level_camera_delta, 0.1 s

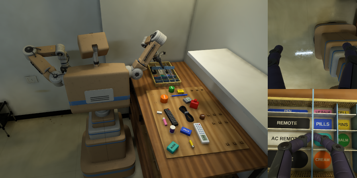R 278 797 1396, 53 85 6, 11 0 -99, 0, tips 0 -7 145, 0 6 146. L -568 857 1262, 0 100 0, 98 0 18, 126, tips 0 75 146, 0 -74 147. Base. Camera 882, 1 60 80, 100 -1 0

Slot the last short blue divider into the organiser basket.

R497509501500499501500t500521487i500467478 L500500500500500500500 B500500500
